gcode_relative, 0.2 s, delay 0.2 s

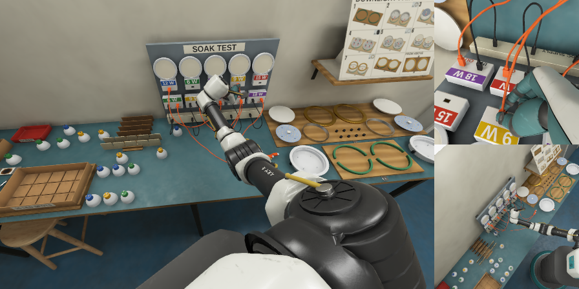R 603 -574 245, 45 -89 -1, 0 0 -100, 0, tips 15 39 124, 16 55 125, 6 43 68, -10 40 61, -21 40 55. Base. Head -36 50. Camera 55 -50 717, 52 -38 -77, -59 -81 0

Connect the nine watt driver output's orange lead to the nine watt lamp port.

G91 G1 X2.3 Y-1.6 Z0.7 A-0.2 B-0.3 C-0.1 S0.0
M100 (thumb) 0.0 5.2 -2.4
M100 (index) 1.0 -4.0 -2.8
M100 (middle) 0.0 0.1 -1.3
M100 (little) -0.3 0.9 -1.0
